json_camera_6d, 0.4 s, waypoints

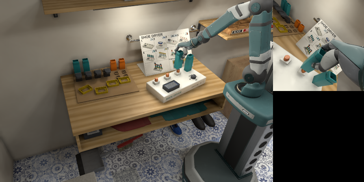R 295 -234 1509, -14 74 66, -56 -61 56, 30, tips 16 26 124, 24 71 125, 7 71 125. Base. Camera 1751, 1 -78 -62
{"arm": {"position": [0.295, -0.234, 1.509], "rotation": [-0.814, 0.297, -0.499, -0.564, -0.609, 0.558], "gripper": 0.030, "thumb": [0.016, 0.026, 0.124], "index": [0.024, 0.071, 0.125], "middle": [0.007, 0.071, 0.125]}, "base": [0.000, 0.000, 0.000]}

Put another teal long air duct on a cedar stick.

{"arm": {"position": [0.300, -0.215, 1.522], "rotation": [-0.815, 0.308, -0.492, -0.566, -0.608, 0.557], "gripper": 0.015, "thumb": [0.020, 0.055, 0.113], "index": [0.023, 0.056, 0.121], "middle": [0.005, 0.057, 0.120]}, "base": [0.000, 0.000, 0.000]}
